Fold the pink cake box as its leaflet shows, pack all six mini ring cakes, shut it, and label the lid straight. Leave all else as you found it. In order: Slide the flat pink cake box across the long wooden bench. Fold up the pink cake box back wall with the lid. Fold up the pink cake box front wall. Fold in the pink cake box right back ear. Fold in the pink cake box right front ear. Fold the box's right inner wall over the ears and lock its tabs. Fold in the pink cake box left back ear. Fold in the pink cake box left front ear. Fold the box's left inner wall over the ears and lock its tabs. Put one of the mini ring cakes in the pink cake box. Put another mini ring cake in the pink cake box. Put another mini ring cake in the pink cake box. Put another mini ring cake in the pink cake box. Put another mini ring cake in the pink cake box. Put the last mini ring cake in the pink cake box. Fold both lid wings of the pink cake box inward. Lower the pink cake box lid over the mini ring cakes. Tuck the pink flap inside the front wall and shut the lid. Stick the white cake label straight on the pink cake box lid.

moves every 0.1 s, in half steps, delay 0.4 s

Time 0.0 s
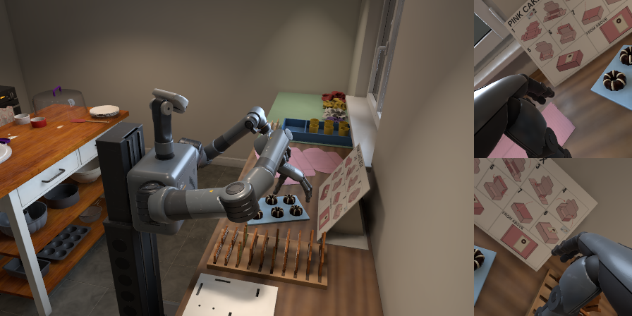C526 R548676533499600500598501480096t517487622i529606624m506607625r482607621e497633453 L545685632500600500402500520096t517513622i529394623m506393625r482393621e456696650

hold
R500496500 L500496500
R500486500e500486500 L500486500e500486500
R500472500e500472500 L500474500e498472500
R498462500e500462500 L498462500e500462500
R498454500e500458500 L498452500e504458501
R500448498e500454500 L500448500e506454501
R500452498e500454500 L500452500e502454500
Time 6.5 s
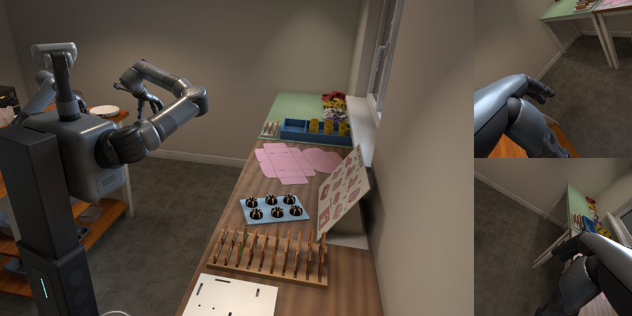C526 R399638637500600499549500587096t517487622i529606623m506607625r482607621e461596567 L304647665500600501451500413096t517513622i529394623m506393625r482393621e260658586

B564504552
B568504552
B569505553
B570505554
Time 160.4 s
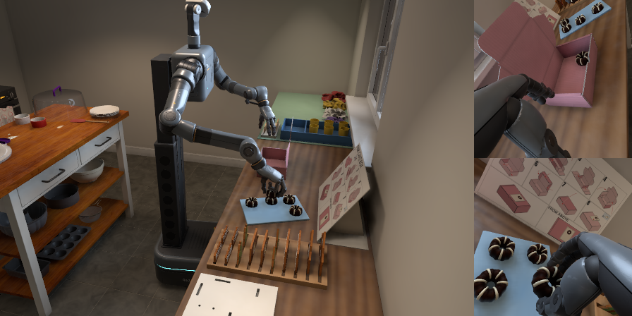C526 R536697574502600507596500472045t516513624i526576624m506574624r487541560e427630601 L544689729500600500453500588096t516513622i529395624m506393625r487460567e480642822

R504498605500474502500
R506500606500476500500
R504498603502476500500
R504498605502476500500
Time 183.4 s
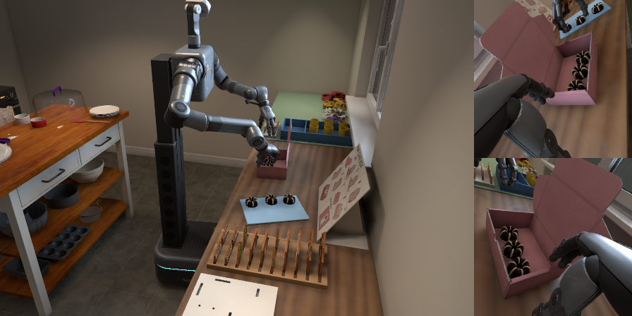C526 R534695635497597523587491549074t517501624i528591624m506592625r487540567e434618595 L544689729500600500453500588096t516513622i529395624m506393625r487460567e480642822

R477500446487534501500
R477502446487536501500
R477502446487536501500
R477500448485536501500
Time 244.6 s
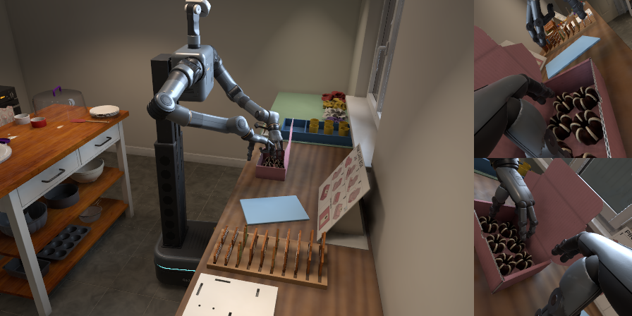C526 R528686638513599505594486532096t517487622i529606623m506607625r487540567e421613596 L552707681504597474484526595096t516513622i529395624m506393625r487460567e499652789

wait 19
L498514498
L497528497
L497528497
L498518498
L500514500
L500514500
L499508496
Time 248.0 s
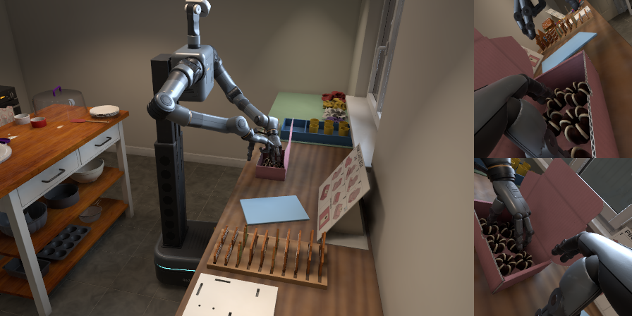C526 R528686638513599505594486532096t517487622i529606623m506607625r487540567e421613596 L550714678504597474484526595096t516513622i529395624m506393625r487460567e498653785

L501474504
L501452506
L502436511
L503424523t500501500
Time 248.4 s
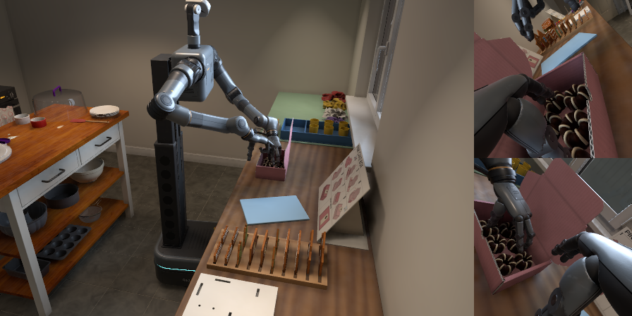C526 R528686638513599505594486532096t517487622i529606623m506607625r487540567e421613596 L550714677504597474484526595096t517513622i529395624m506393625r487460567e498653785

L504424536
L503452525
hold
L500500500
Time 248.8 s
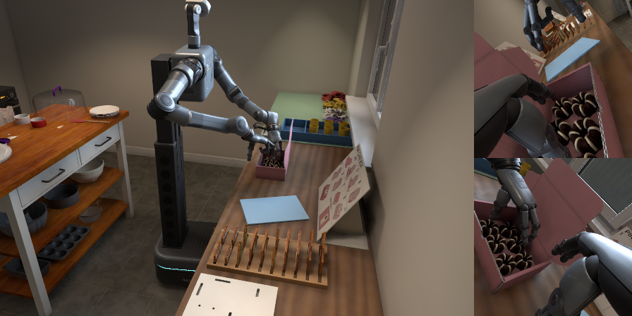C526 R528686638513599505594486532096t517487622i529606623m506607625r487540567e421613596 L550702679504597474484526595096t517512622i529395624m506393625r487460567e499652790

hold
hold
hold
hold
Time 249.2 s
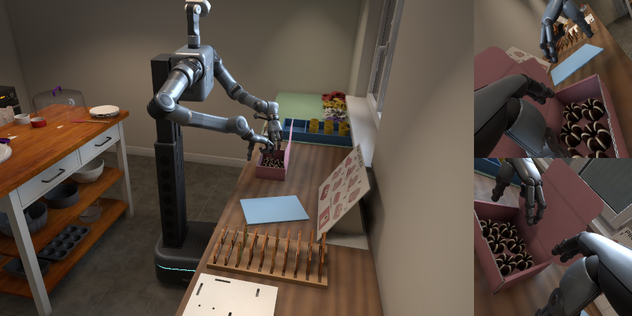C526 R528686639513599504594486532096t517487622i529606623m506607625r487540567e421613596 L550694683504597474484526595096t517513622i529395624m506393625r487460567e499650794

hold
hold
hold
hold
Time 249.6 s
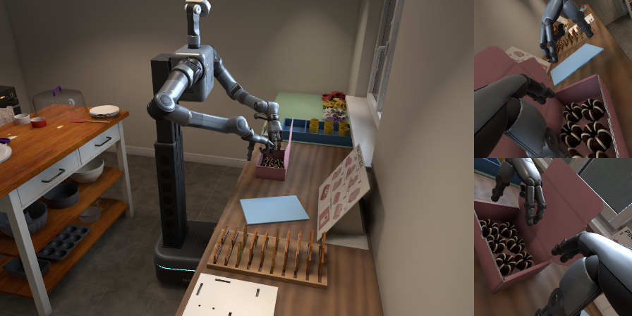C526 R528686638513599505594486532096t517487622i529606623m506607625r487540567e421613596 L550694683504597474484526595096t517513622i529395624m506393625r487460567e499650794

hold
hold
hold
hold
hold
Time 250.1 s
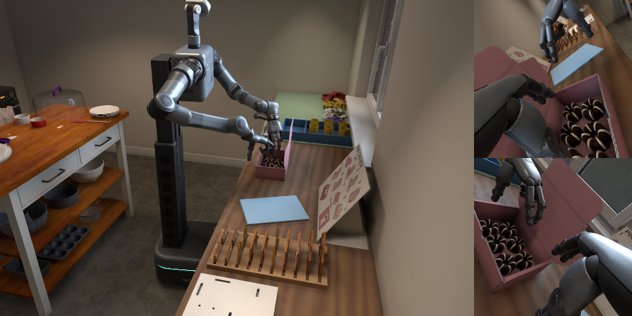C526 R528686638513599505594486532096t517487622i529606623m506607625r487540567e421613596 L550694683504597474484526595096t517513622i529395624m506393625r487460567e499650794

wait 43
Le495504495
L500498500e477522483
Le460536469
L500498498e452540459
Le451536454
R500500498 L502498502e452530459
R504498491502504492500 L502492527495490497500e453520498
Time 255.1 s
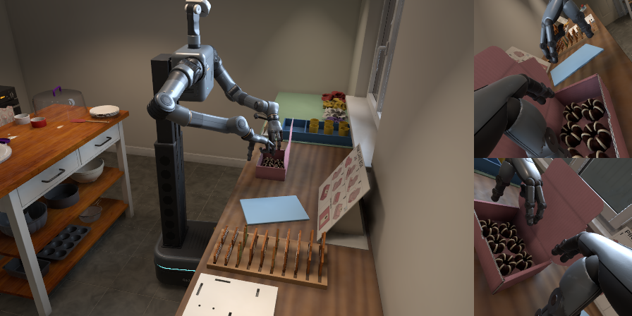C526 R528686638513599504594486532096t517487622i529606623m506607625r487540567e421613596 L551694683504597474484526595096t517513622i529395624m506393625r487460567e495654790

R508496483504508482500 L505482554489478495500
R506496483505510479500 L505476569487472495500
R506494483505510479500 L505476569487472495500
R509496479505510479500 L506478565487474493500
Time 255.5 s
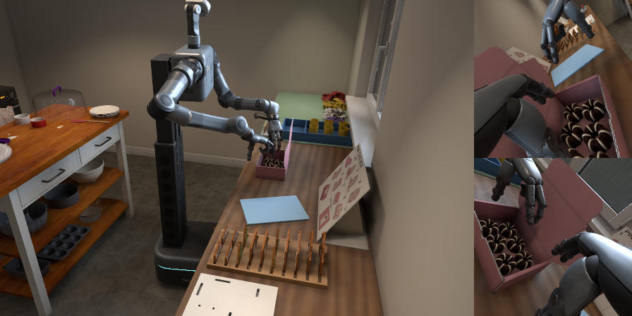C526 R529686637516599505594483531096t517487622i529606623m506607625r487540567e420614596 L551693685505596473481528594096t517513622i529395624m506393625r487460567e484661784

R511498478503510478500 L509478561487474493500
R511498476503510478500 L512480560487472495500
R511496478505508479500 L513482560485472493500
R511498480505508479500 L514484556486474491500e437502499
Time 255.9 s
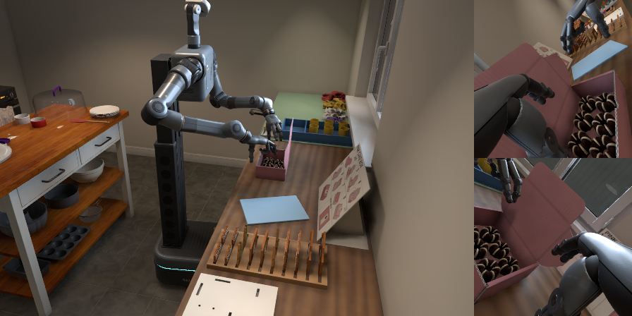C526 R531685633532594507592467522096t517487622i529606623m506607625r487540567e411623604 L552687700516592466464538585096t517513622i529395624m506393625r487460567e470663793

R511502480505508479500 L517488553488474491500e443502490
R512504480505508479500 L520492547488474491500
R517508479503506478500 L526496542488474489500
R519516480503504476500 L531504537486474487500
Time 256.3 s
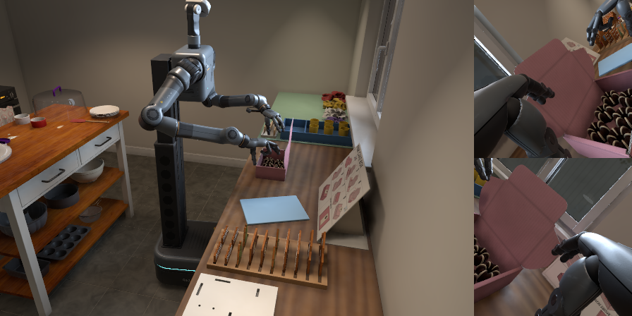C526 R535684628548588507586452515096t517487622i529606623m506607625r487540567e405633613 L556683713529587461450549571096t517513622i529395624m506393625r487460567e456663796

R521524480503500476500 L532514532485478486500
R521530480503498476500 L534528522483484484500
R521532478503498478500 L539540510482488480500
R523532478503498478500 L542550503482490478500
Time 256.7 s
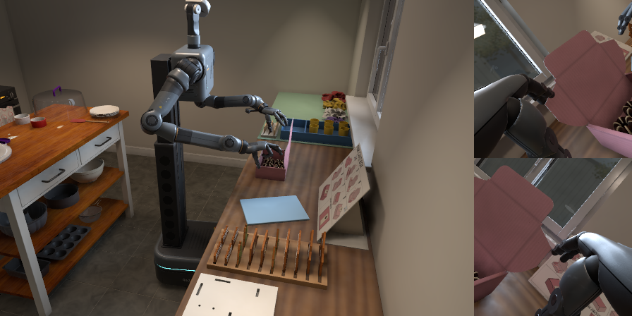C526 R538685624562578507577437510096t517487622i529606623m506607625r487540567e405642622 L561682723544580460442560555096t517513622i529395624m506393625r487460567e447663792

R527530481503498478500 L545552500482492478500
R544520495503492486500 L550536484489502485500
R559508509501486494500 L550514466495512495500
R544502524500490500500 L525500458
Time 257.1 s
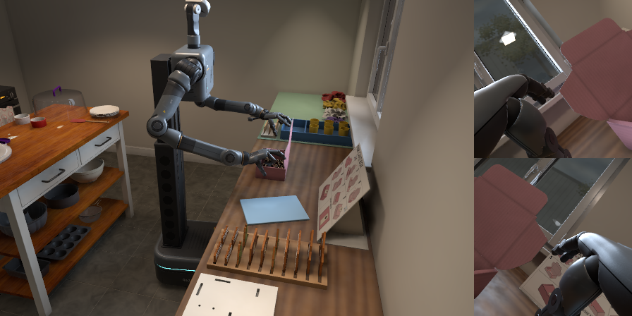C526 R544691619575565510565424509096t517487622i529606623m506607625r487540567e412648625 L570690726559567455447574540096t517513622i529395624m506393625r487460567e452662797

R511502535 L490500461
R478500536500502500500 L459498473500498498500
R458498532500506498500 L445496488500494498500
R458500534500512500500 L446500486500488500500
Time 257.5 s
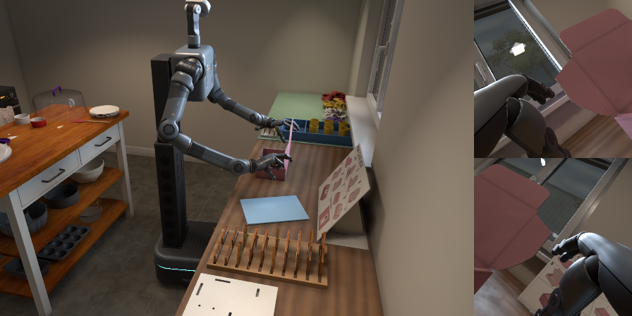C526 R554694621578560517559420512096t517487622i529606623m506607625r487540567e423650621 L580694720561560449453580538096t517513622i529395624m506393625r487460567e470659803

R464504541500518500500 L450502475500482500500
R475506550498522500500 L455502464500478498500i500497499
R481506551498522502500 L460502459502478498500
R489504553498522502500 L467502456502478500500i500497499
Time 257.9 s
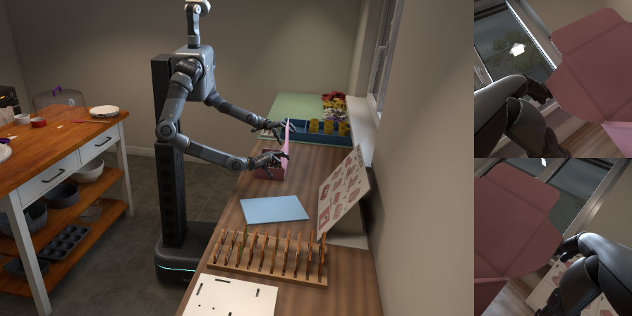C526 R547694628579560513559420509096t517487622i529605624m506607625r487540567e415653630 L570694716564560452452580535096t517513622i529396624m506393625r487460567e456663794

R494504546498520500500 L474500460502480500500
R488498499 L492496508i500498499
R477492444500496502500 L508494565502502500500
R485484419500490502500 L525490581500510500500
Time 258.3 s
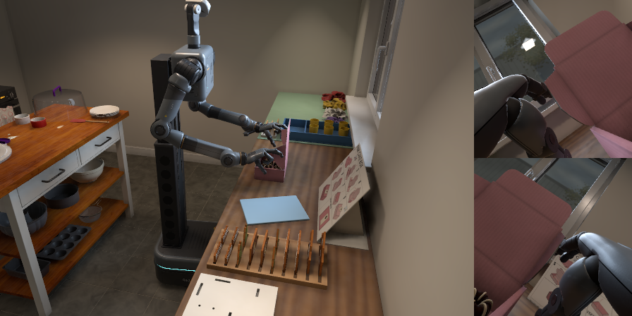C526 R543695638580560499560420499096t517487622i529607623m506607625r487540567e409658653 L561695708571560463446580527096t517513622i529394624m506393625r487460567e438664771

R502480425500488500500t500503501i500497501m500497500 L536484569500512500500t500498501i500501501m500502500
R516478446504488501500 L537480545497512503500t500495502i500502501
R522476466507488504500t500505502i499495502m500498500 L536476524496512507500t500498501
R520478484509490506500m500497500 L527476508496510507500t500496501i500503501m500504500e526502514
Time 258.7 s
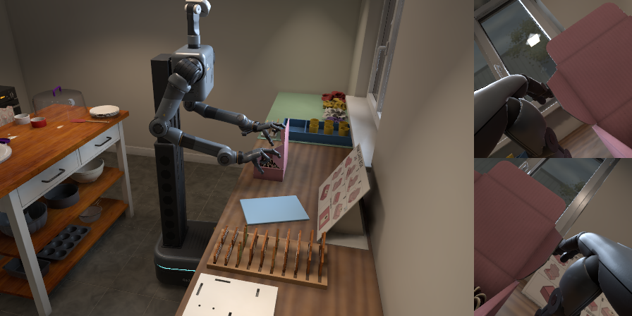C526 R540693630580560498560420498096t517487622i529606623m506607625r487540567e406656649 L562694717571560464446580527096t517513622i529395624m506393625r487460567e437664777

R515480495507492504500t499505501i500496501m500499500 L516478499494508507500t500491502i499508501m500506500r500499499e518504500
R514480501507492504500i500496500m500496500 L512480492494508507500t499497501i500502500m500501500r500499500e515504495
R514480503507492504500t500504500i500497500m500496500 L512482490496510507500t499496500i500503500m500504500e518504494
R516482501509492504500t500503500i500497500m500496500 L512482490496510509500t500498500i500499500m500502500e517502496
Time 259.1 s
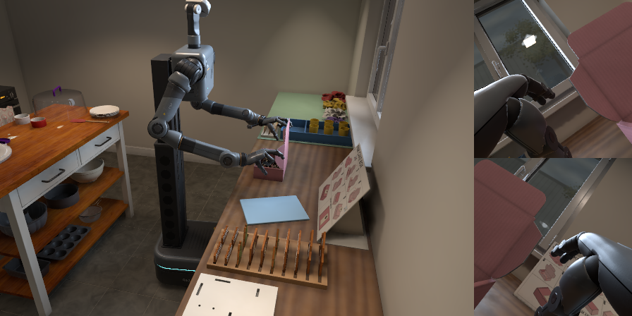C526 R544689622578562508562422500095t517491623i529602625m506604625r487540567e409651632 L570689724565562457445578530096t517510623i529397625m506395625r487460567e445664787

R518484502509492506500t500504500i500497500m500496500 L512482490494508509500t500486502i500505501m500508500r500500498
R516482503507492506500i500497500m500496500 L512482490494508507500t500498500i500503500m500503500r500501500
R516480503507492504500t500504500i500497500m500496500 L512482490496508507500t500499499i500502499m500505500
R516482503507492504500t500504500i500497500m500496500 L512482492496508509500i500501499m500504500e525500506
